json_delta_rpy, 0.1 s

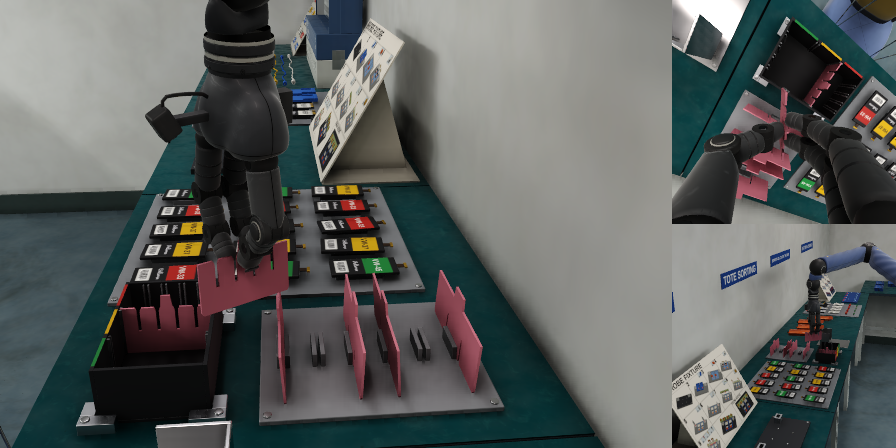R 609 -417 144, -2 10 -100, -32 94 10, 0, tips 0 -10 175, 15 10 177, -15 10 177. Camera 535 -1007 416, 25 89 -39, 96 -27 0

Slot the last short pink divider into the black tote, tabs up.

{"arm": {"position": {"x": -13.5, "y": 0.8, "z": 0.0}, "rotation": {"roll": 0.2, "pitch": 0.1, "yaw": -4.1}}}
